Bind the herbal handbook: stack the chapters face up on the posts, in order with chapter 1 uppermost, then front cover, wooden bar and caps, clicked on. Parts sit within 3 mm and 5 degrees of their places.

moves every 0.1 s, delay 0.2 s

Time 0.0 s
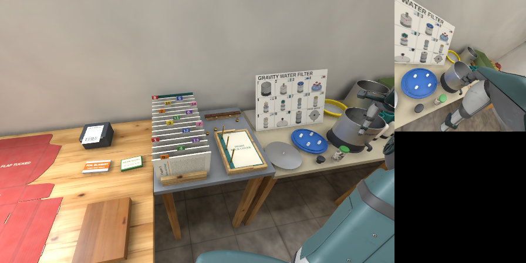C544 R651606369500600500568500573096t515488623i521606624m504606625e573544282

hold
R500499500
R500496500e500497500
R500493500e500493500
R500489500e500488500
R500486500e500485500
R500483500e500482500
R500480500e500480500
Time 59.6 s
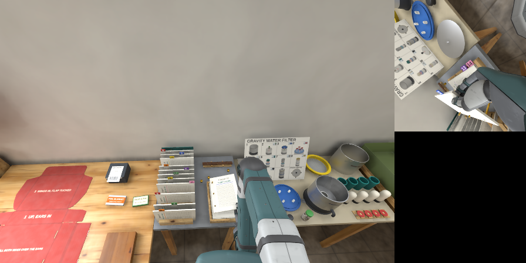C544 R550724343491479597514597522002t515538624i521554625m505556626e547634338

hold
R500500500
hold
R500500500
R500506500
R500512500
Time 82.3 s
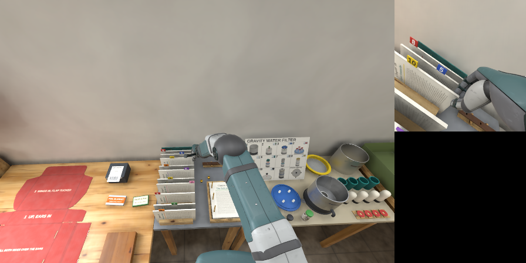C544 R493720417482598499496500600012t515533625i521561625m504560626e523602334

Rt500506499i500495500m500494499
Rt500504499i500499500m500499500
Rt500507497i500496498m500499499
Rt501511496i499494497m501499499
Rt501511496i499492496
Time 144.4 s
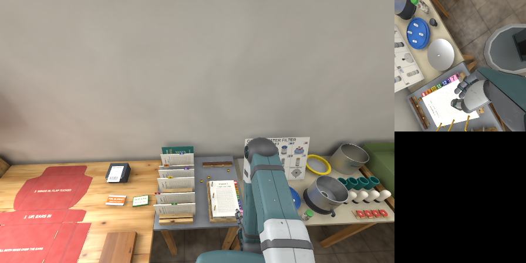C544 R549721335478527594533592481013t515533625i521561625m504561626e550607338

R480490541500472480500
R479488541500472480500
R478486540500472480500
R477483539500472480500
R476480537500472480500
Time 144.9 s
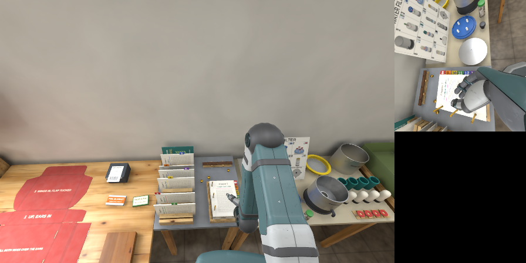C544 R540715354449540576567574506013t515533625i521561625m504561626e545589333

R476477534501472480500
R476475532501472480500
R475473531502472480500
R474472529502471481500
R473479526502471481500
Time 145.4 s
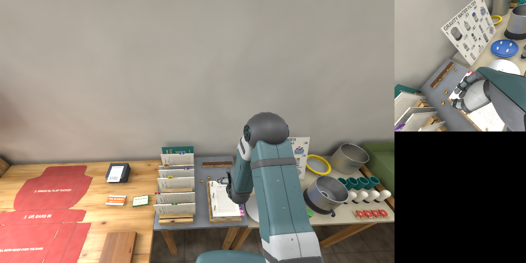C544 R526704373435563543576545547013t515533625i521561625m504561626e539571324

R472488525502471481500
R470501524503471482500
R469511523503471482500
R468517521504471482500
R468517519504471482500
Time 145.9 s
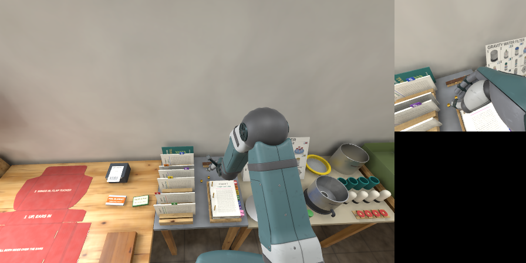C544 R512699385446583515553520582013t515533625i521561625m504561626e533570322

R468517518505472482500
R468516517505472483500
R472514514504476485500
R478510510504481488500
R487506505503489493500
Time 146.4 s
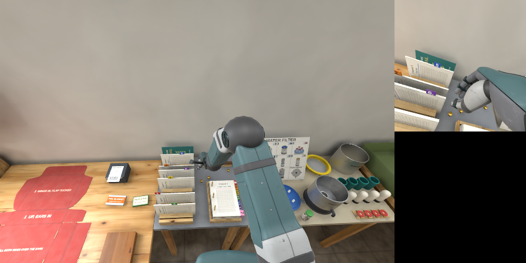C544 R499707393468595501514504599013t515533625i521561625m504561626e526578326

hold
R499500500500499500500
hold
hold
R501512499
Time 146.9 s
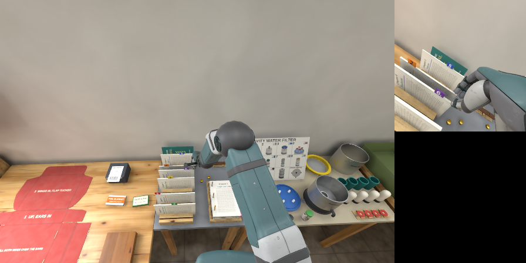C544 R493710396479598499496500600013t515533625i521561625m504561626e522582327

R501524498
R501526498
R501519499
R501509500
hold
